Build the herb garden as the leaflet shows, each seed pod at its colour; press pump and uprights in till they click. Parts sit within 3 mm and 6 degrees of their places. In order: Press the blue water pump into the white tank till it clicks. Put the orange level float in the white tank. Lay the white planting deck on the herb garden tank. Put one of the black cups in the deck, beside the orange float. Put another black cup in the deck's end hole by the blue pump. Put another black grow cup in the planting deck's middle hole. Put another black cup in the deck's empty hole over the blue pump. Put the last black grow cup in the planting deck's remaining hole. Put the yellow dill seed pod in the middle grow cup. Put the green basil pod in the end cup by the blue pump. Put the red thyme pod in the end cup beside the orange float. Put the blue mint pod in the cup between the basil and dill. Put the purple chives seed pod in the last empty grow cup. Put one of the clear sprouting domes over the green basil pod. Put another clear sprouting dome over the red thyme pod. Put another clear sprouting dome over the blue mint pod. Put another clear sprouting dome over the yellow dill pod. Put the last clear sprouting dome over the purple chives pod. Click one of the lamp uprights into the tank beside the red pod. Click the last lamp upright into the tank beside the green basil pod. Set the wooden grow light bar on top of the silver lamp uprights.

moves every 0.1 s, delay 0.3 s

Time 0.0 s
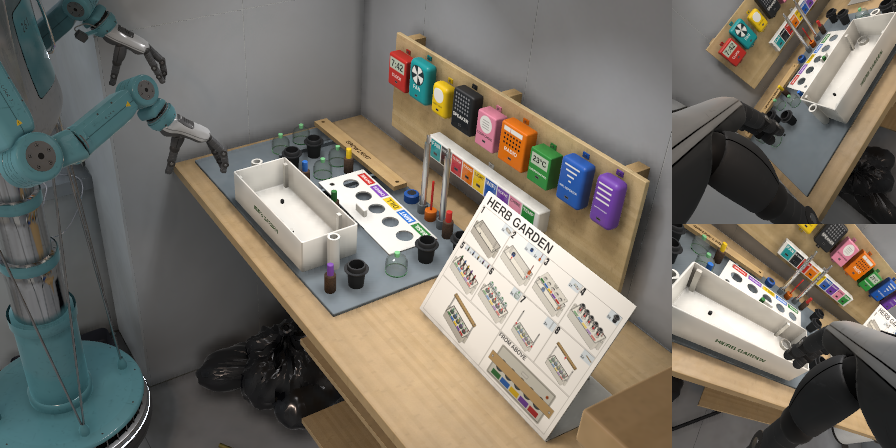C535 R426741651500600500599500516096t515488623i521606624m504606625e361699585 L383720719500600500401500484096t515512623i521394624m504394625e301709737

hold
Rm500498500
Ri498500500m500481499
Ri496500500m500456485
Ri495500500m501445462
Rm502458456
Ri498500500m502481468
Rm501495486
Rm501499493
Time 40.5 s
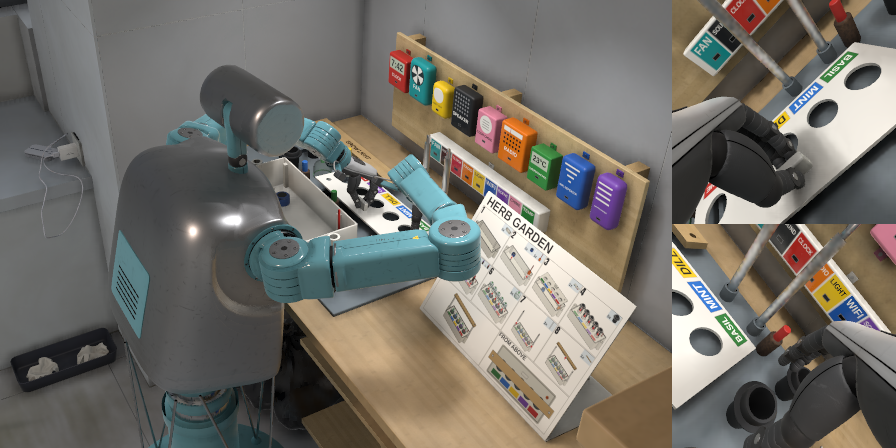C535 R557776642500600500571500570075t515503625i523592626m507595625e556725553 L520782686500600500413500451005t516463623i523443625m507444625e445741724

Rt500501500m500499500 L487456507500505500500
Rt500504500i500499500m500497500 L483465509500506500500
Rt500501500 L483475509500506499500
Rt500502500i500499500 L489486506
Rt500506500i500497500m500496500 L496495502500502500500
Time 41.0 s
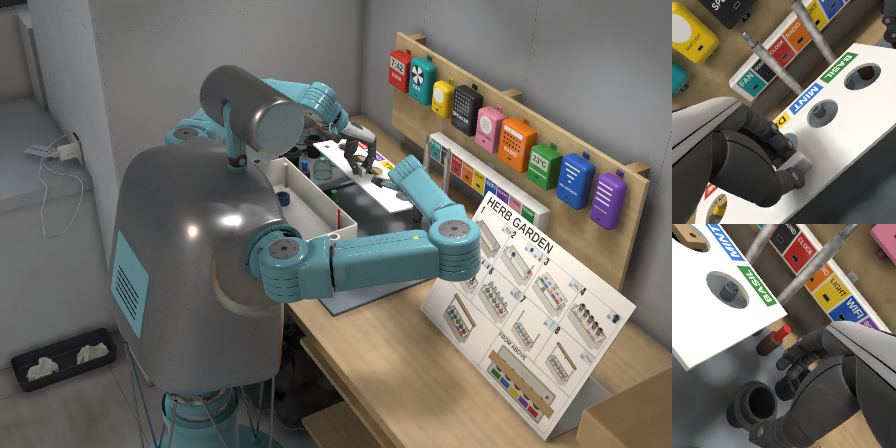C535 R557776642500600500571500570062t515509625i524586626m506585625e556725553 L516759688500600500411500455005t517463623i523443625m507444625e441731725

Rt500499500i500499500m500499500
hold
hold
Rm500501500 L497499501501503499500
L495499501501506497500
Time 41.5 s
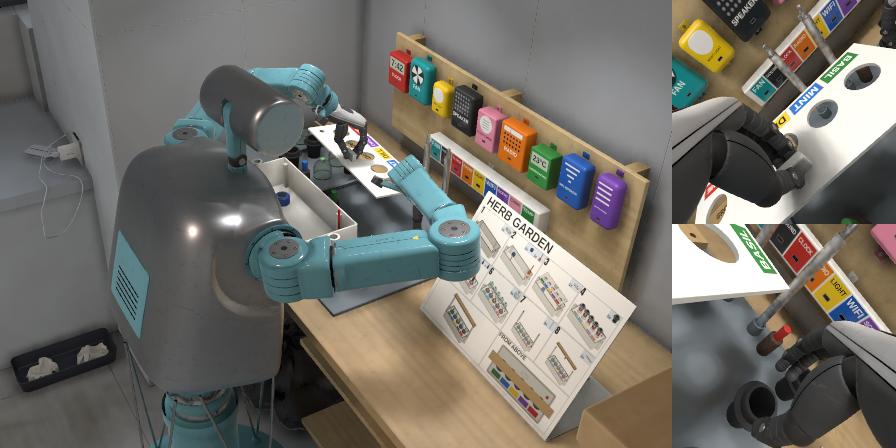C535 R557776642500600500571500570055t515513625i524583626m506582625e556725553 L513754690500600500408500460005t517463623i523443625m507444625e438730726

L491500502501510496500
L489500503500514497500
L488499503500516497500
L487499503500518497500
L486499503500519497500
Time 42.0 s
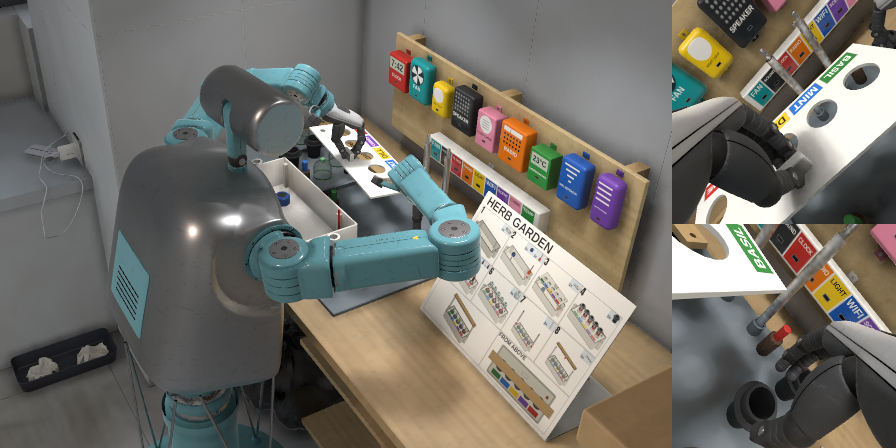C535 R557776642500600500571500570058t515510625i524583626m506583625e556725553 L510754691504600501405504470005t517463623i523443625m507444625e430732727

L487500503499519497500
L488500503499519497500
L488500503499519498500
L489499502500519499500
L490499502500519499500
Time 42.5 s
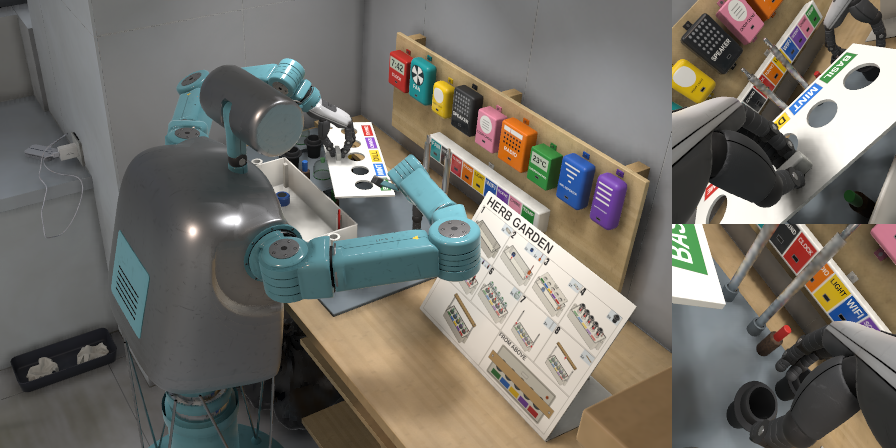C535 R557776642500600500571500570058t515510625i524583626m506583625e556725553 L503754692508600498400508503005t517463623i523443625m507444625e414734728

L491499502500519499500
L492499501500519500500
L493499500500519500500
L494499499500519500500
L494500499500519500500e504500501
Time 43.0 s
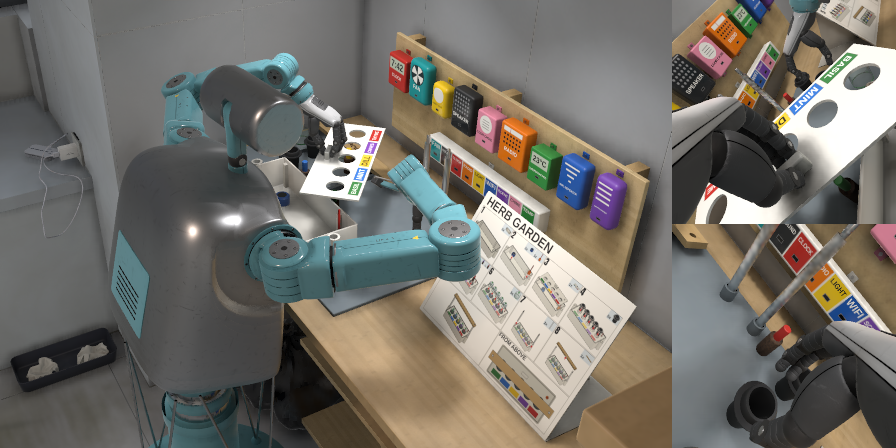C535 R557776642500600500571500570058t515510625i524583626m506583625e556725553 L498754693509599494407510536005t517463623i523443625m507444625e409734727

L495500499500519500500e507500501
L496499498500519500500e511500501
L496500497500519500500
L497500497500519500500
L498500498500519500500
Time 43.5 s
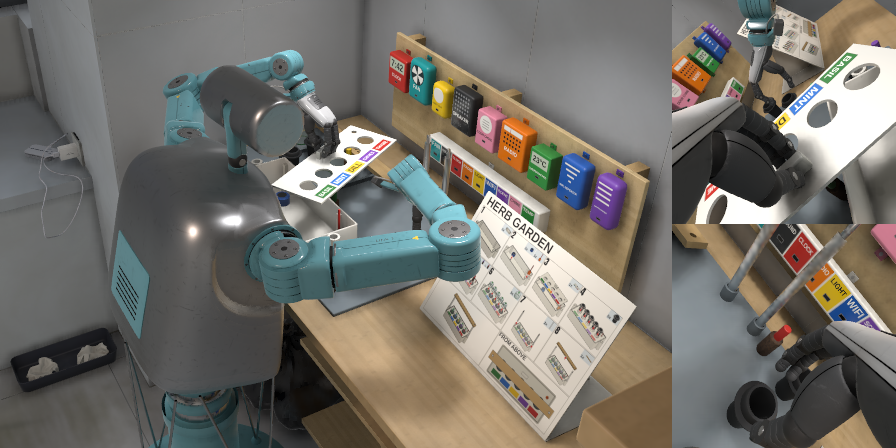C535 R557776642500600500571500570058t515510625i524583626m506583625e556724553 L495754693506599492425510565005t517463623i523443625m507444625e412735727

L498499498500519500500
L497499498500519500500
L498499498500518500500
L499500498500518501500
L499500497500519501500
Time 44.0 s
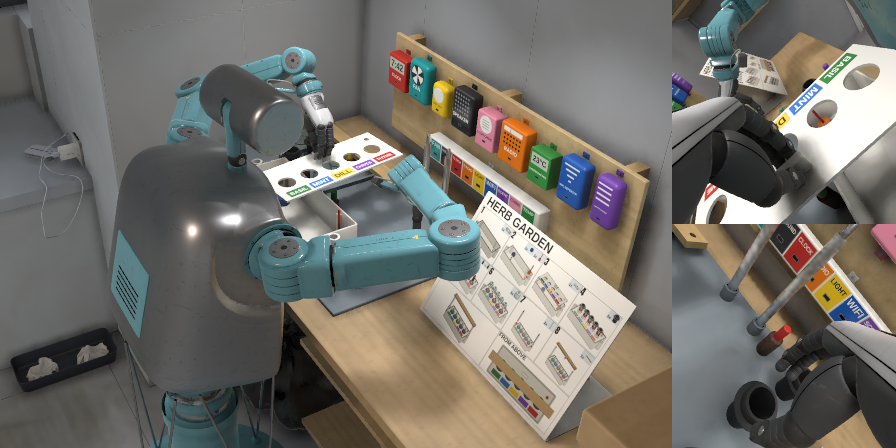C535 R557776642500600500571500570058t515510625i524583626m506583625e556724553 L493754692503599490452510587005t517463623i523443625m507444625e420737728

L498500497500519500500
L498499497500519500500
L498499497500519500500
L499499497500519500500e518498498
L498500497500519500500
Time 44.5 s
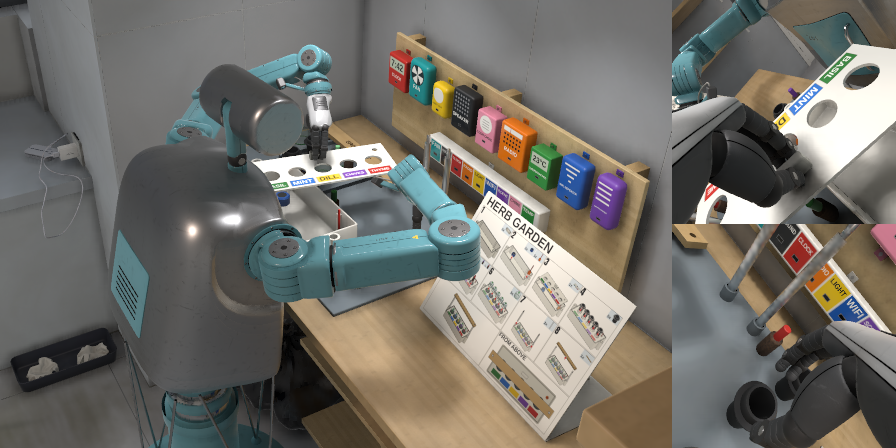C535 R557776642500600500571500570058t515510625i524583626m506583625e556724553 L492754690499599490484510598005t517463623i523443625m507444625e430738727

L498499497500518500500
L498499496500518501500
L498499496500519500500e515495497
L497500496500519500500e513491497
L497500496500519500500e512490497
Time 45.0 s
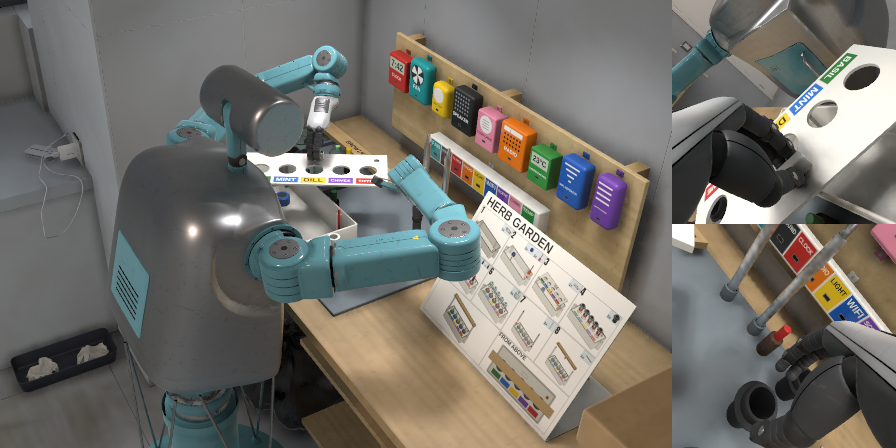C535 R557776642500600500571500570058t515510625i524583626m506583625e556725553 L491754689496599491518510598005t517463623i523443625m507444625e440738725

L497499495500519501500e511489497
L497500495500518501500e510483497
L497501495499519500500e507478497
L497503495499519500500e505479497
L497506494500519500500e507480496
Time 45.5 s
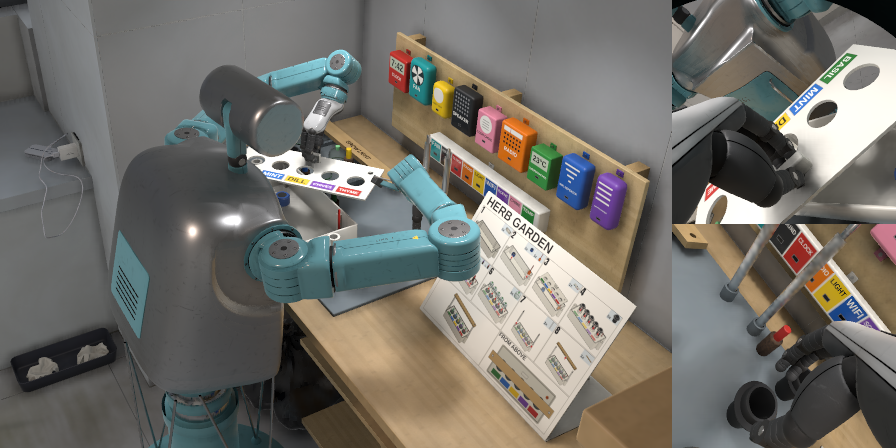C535 R557776642500600500571500570058t515510625i524583626m506583625e556725553 L489754687492599493550510586005t517463623i523442625m507444625e446732724

L497508494500518500500e508482495
L497508494500518500500e507484495
L497507495500517500500e509485494
L498506495500516500500e508490495
L498504496500512500500e506492496
